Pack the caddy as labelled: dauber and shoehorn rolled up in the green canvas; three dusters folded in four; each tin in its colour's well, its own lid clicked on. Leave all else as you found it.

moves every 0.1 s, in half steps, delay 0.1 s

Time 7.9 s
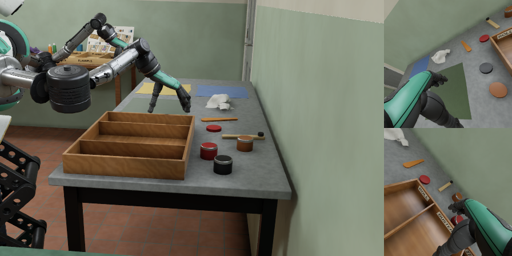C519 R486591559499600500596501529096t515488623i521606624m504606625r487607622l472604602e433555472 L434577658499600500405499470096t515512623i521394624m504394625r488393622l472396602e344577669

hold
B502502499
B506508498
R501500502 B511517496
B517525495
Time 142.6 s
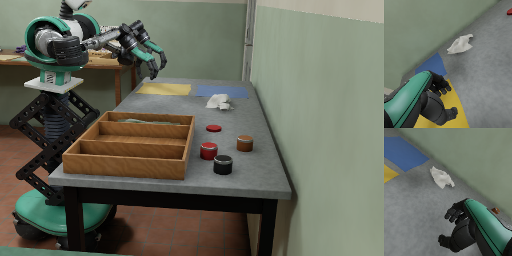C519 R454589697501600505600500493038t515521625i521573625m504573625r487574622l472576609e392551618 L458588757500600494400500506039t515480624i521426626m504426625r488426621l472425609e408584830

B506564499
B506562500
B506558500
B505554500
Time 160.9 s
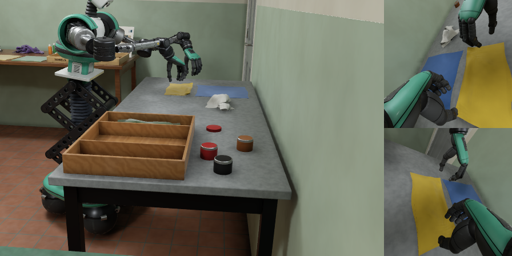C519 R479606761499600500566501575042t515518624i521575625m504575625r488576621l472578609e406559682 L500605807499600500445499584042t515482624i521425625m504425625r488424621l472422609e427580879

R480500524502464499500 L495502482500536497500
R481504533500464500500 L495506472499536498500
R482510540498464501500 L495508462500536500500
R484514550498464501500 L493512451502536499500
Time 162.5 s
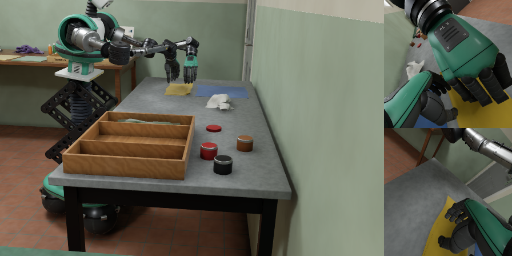C519 R471613786500600499507501600042t515518624i521575625m504575625r488576621l472578609e420565698 L496612784500600501507499600042t515482624i521425625m504425625r488424621l472422609e435577856

R500504500 L500504500
R501510502 L500512500
R503518500 L500518500
R503522500 L503522500
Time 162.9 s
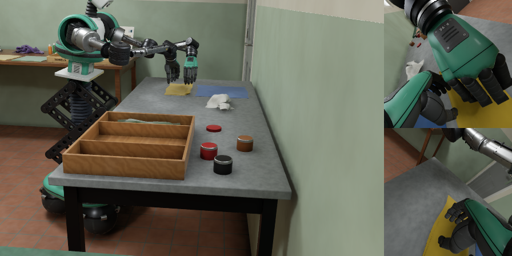C519 R471615786500600498507502600042t515518624i521575625m504575625r488576621l472578609e420566698 L496614784500600501507499600042t515482624i521425625m504425625r488424621l472422609e435578856

R503524500 L503524500
R503522500 L503524500
R503518500 L502520499e500500503
R502514499 L500514500e500500503
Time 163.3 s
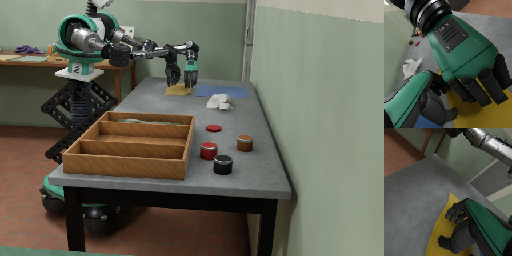C519 R472620786500600498507502600042t515518624i521575625m504575625r488576621l472578609e420568699 L497619784500600501507499600042t515482624i521425625m504425625r488424621l472422609e434579855

L500506500e498500501
R500500500502500499500 L500502500
hold
hold
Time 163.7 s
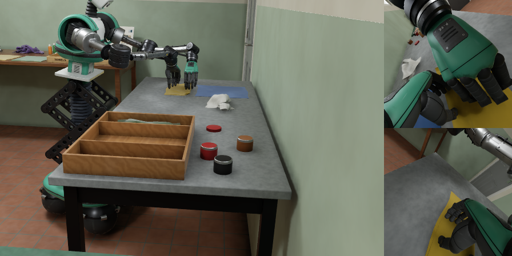C519 R472620786500600499507501600042t515518624i521575625m504575625r488576621l472578609e419568699 L497620784500600501507499600042t515482624i521425625m504425625r488424621l472422609e434579855

R500500500
R500502500 L500502500
R500504500 L500504500
R500506500 L498506501
R500506500 L498506501
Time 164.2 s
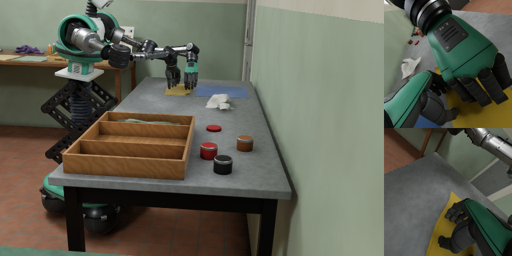C519 R472621786500600499507501600042t515518624i521575625m504575625r488576621l472578609e419569699 L497621784500600501507499600042t515482624i521425625m504425625r488424621l472422609e434579855

R498506501 L500506500
R498504501 L500504500
R500506500 L500504500
L500506500
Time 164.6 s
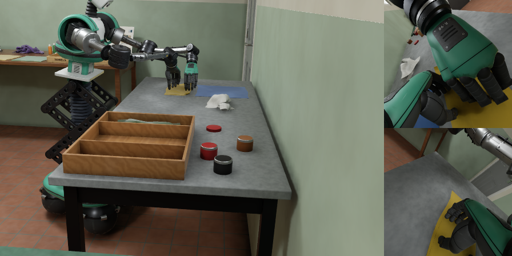C519 R472622786500600499507500600042t515518624i521575625m504575625r488576621l472578609e419569699 L497622784500600501507499600042t515482624i521425625m504425625r488424621l472422609e434580855

R499506498m500501500 L500508500
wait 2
R500506500
hold
Rm500501501
Rt500503500i500498500m500498500r500498500l500497500 Lt500496500i500502500m500502500r500502500l500503500
Rt500505500i500496500m500495500r500495500l500495500 Lt500494500i500504500m500505500r500504500l500505500
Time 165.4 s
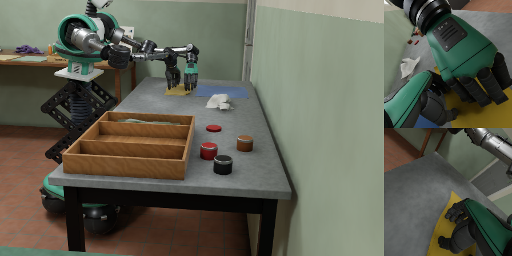C519 R472622786501600500507500600041t515519624i521574625m504574625r488575621l472576609e419569699 L497622784500600501507499600040t515481624i521425625m504426625r488425621l472424609e434580855

Rl501495500 L500506500r500505500l500505500
Rt500505500i500496500m500495500r500496500l501495500 Lt500495500i500504500m500504500r500504500l500505500
Rt500504500i500496500m500495500r500496500l500495500 Lt500496500i500504500m500504500r500504500l500505500
Rt500504500i500496500m500495500r500496500l500495500 Lt500496500i500504500m500504500r500504500l500505500
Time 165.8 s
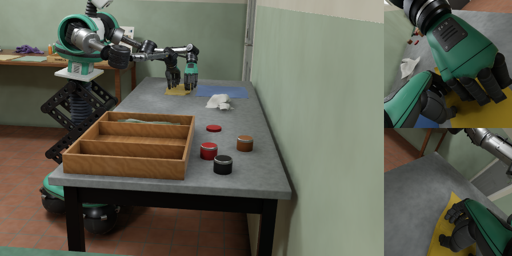C519 R472622786501600500507500600032t515523624i521570625m504569625r488570621l473570609e419569699 L497622784500600501507499600032t515477624i521429625m504430625r488430621l472430609e434580855

Rt500504500i500496500m500495500r500496500l500495500 Lt500496500i500504500m500504500r500504500l500505500
Rt501505500i500496500m500495500r500496500l500495500 Lt500495500i500504500m500505500r500504500l500505500
Rt501505500i500496500m500495500r500496500l500495500 Lt500495500i500504500r500504500l500505500
Rt501505500i500496500m500495500r500496500l500495500 Lt501494500i500505500m500505500r500504500l500505500
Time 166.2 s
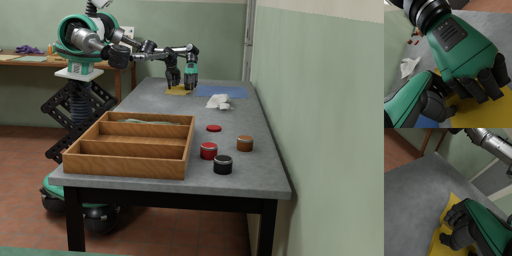C519 R472622786501600499507501600022t515527625i521566625m504562625r488564621l472563609e419569699 L497622784500600501507499600025t514474625i521433625m504436625r488436621l472437609e434580855

Rt500506500i500496500m500495500r500496500l500495500 Lt501493500i500505500m500505500r500504500l500505500
Rt500506500i500496500m500495500r500496500l500495500 Lt501493499i500505500m500505500r500504500l500505500
Rt500506500i500495500m500495500r500496500l500495500 Lt500493499i500506500m500505500r500504500l500505500
Rt501506500i500495500m500495500r500496500l500495500 Lt500493500i500506500m500505500r500504500l500505500
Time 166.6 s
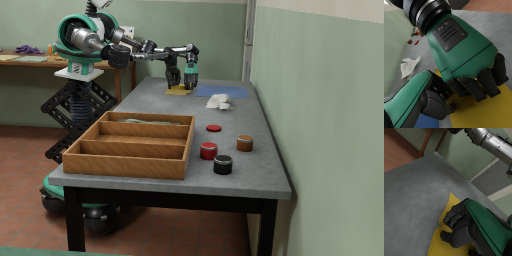C519 R472622786501600499507501600013t514531625i521562625m504557626r488560621l472558609e419569699 L497622784500600501507499600015t515469625i521437626m504440625r488440621l472442609e434580855

Rt501506500i500495500m500494500r500496500l500495500 L501506502t500495500i500507500m500505500r500504500l500505500
R500506500t501507500i500495500m500494500r500496500l500495500 Lt500494500i500507500m500506500r500504500l500505500
Rt500508499i500495500m500494499r500495500l501495500 Lt500492499i500508499m500506499r500504500l500505500
Rt500509499i500494500m500494499r500495500l501496500 Lt500492499i500504499m500507499r500504500l500504500
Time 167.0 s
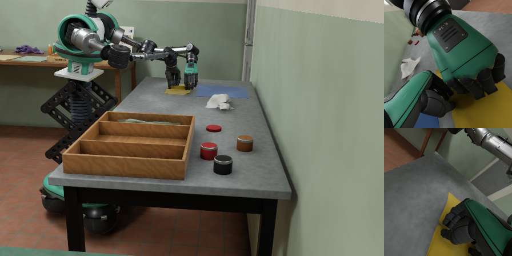C519 R472622786501600499507501600003t515536626i521556626m504551626r488555621l472552609e419569699 L497621784500600501507499600007t515465625i521442627m504445626r488445621l472448609e434580855

Rt500505499i500494500r500495500 Lt500497499m500507499r500505500
Ri500493499r500495500 Lt501494499i500504499m500503499r500505500
R499506498t501506498i500493498m500498499r500495500 Lt502482494i499511497m500505497r500505500
Rt502519494i499491496m501494497 Lt503470488i498516494m501507495
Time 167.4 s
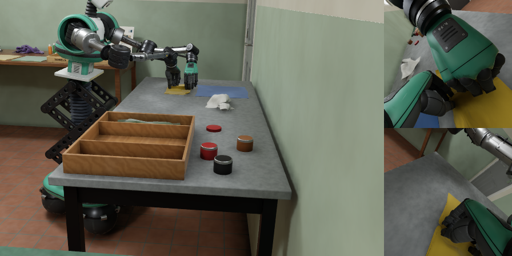C519 R472622786501600499507501600001t514535626i521552626m504550626r488549622l473549609e419569699 L497621784500600501507499600003t515464625i521445626m504447626r488451622l472451609e434580855

Rt503531488i499486494m501491496 L501506502t504463482i498520491m501510494
Rt505540481i498481491m501489494
R500506500
hold
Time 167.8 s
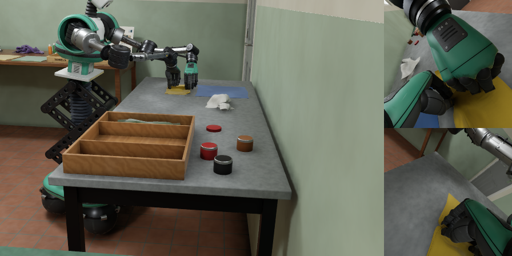C519 R472622786501600499507501600000t514537626i522552626m502550626r487548622l473549609e419569699 L497621784500600501507499600000t515460625i521446626m505447626r488453622l472451609e434580855

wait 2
R500508500 L500508503
hold
L501506502
R500506500
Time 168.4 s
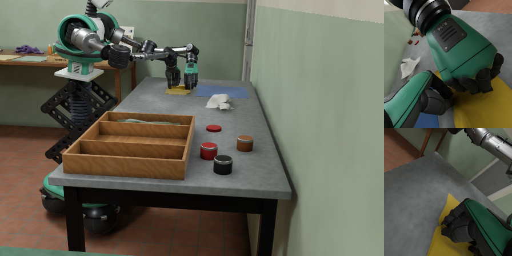C519 R472622786501600499507501600000t514537626i522552626m502550626r487548622l473549609e419569699 L497621784500600501507499600000t515460624i521446626m505447626r488453622l472451609e434580855

hold
L501508502
hold
L501506502
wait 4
R497496500 L501496502
R497484500 L501482502
R500466500500500503500 L502464503502498499500
R498450501 L501450502
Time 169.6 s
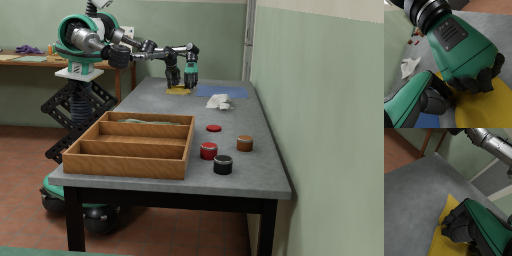C519 R472620786500600499507501600000t514537626i522551626m502550626r487548622l473549609e420568699 L497619784500600501507499600000t515460624i521446626m505446626r488453622l472451609e434579856

R496444501 L500444500
R497446500 L500442500
R499446498 L500444500
R497446500 L500444500
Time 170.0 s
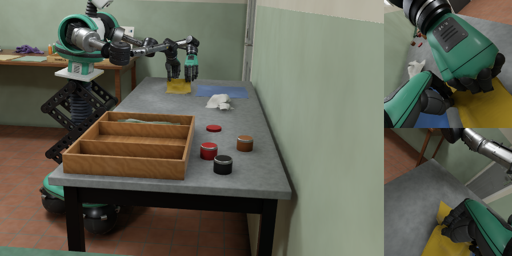C519 R472608786500600499507501600000t514537626i522551626m502550626r487548622l473549609e420564698 L497607784500600502506498600000t515460624i521446626m505446626r488453622l472451609e436574856

R498444501e506472501 L501444502
R498446501e506470501 L501444502
R498446501 L502444499
R497446500 L502444499
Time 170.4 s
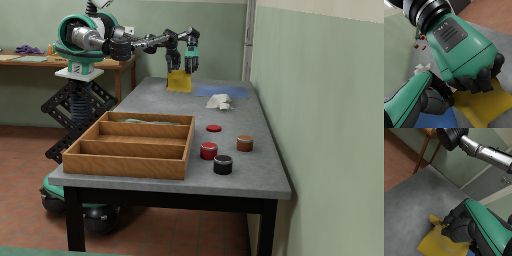C519 R472595786499600499507501600000t514537626i522551626m502550626r487548622l473549609e421558698 L497594784500600502506498600000t515460624i521446626m505446626r488453622l472451609e438569855

R498446501 L502444499
R498446501 L500444500
R498446501 L500444500
R498444501 L500444500
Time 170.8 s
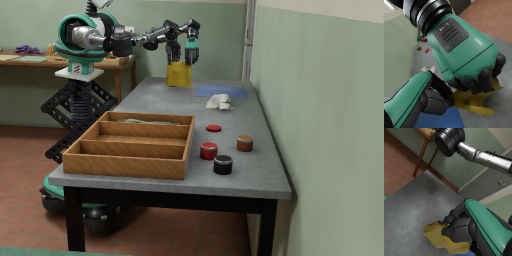C519 R472583786499600499507501600000t514537626i522551626m502550626r487548622l473549609e423554699 L497583784500600502506498600000t515460624i521446626m505446626r488453622l472451609e439563854

R497444500 L500444500
R497446500e505470507 L500446500
R498456501 L500454500
R498468501 L502466499
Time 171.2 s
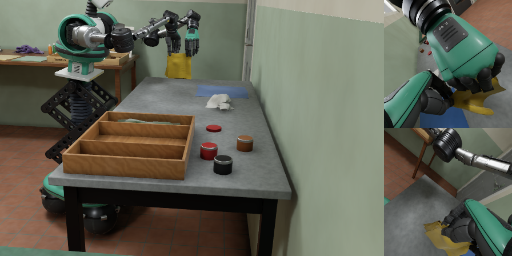C519 R472573786499600499507501600000t514537626i522551626m502550626r487548622l473549609e423548701 L497573784500600502506498600000t515460624i521446626m505446626r488453622l472451609e440557852

R498484501 L502482499
L500494500500502500500
L501500502
hold
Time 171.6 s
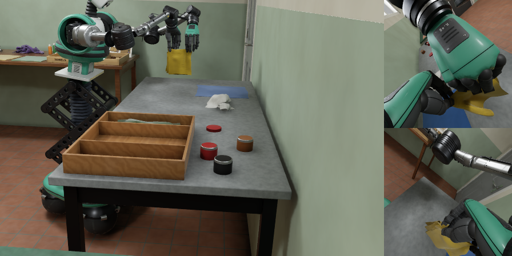C519 R472570786499600499507501600000t514537626i522551626m502550626r487548622l473549609e424547701 L497570784500600502507498600000t515460624i521446626m505446626r488453622l472451609e440556851

hold
hold
hold
hold
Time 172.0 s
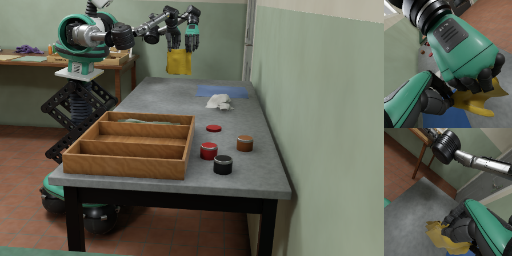C519 R472570786499600499507501600000t514537626i522551626m502550626r487548622l473549609e424547701 L497570784500600502507498600000t515460624i521446626m505446626r488453622l472451609e440556851

hold
hold
hold
hold
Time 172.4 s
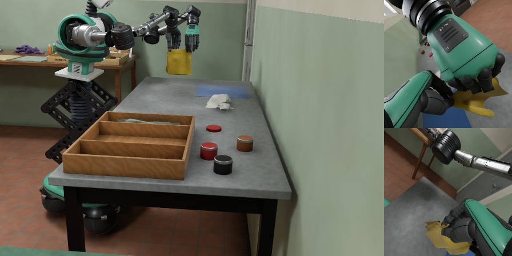C519 R472570786499600499507501600000t514537626i522551626m502550626r487548622l473549609e424547701 L497570784500600502507498600000t515460624i521446626m505446626r488453622l472451609e440556851

hold
hold
hold
hold
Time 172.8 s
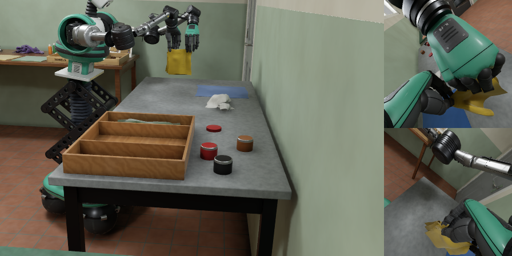C519 R472570786499600499507501600000t514537626i522551626m502550626r487548622l473549609e424547701 L497570784500600502507498600000t515460624i521446626m505446626r488453622l472451609e440556851

hold
hold
hold
hold
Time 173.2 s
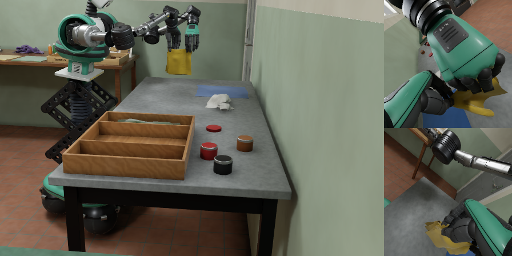C519 R472570786499600499507501600000t514537626i522551626m502550626r487548622l473549609e424547701 L497570784500600502507498600000t515460624i521446626m505446626r488453622l472451609e440556851

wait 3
L500500500499502498500
L500500500497506495500
L500500500497512492500
L500500500497516492500
L500500500496518491500
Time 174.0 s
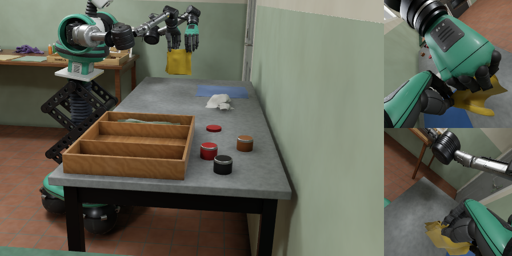C519 R472570786499600499507501600000t514537626i522551626m502550626r487548622l473549609e424547701 L497569784504600500514500599000t515460624i521446626m505446626r488453622l472451609e440556851

L498500501497518490500
L500500503497516490500
L500498503496516491500
L498498501496518491500e502496506
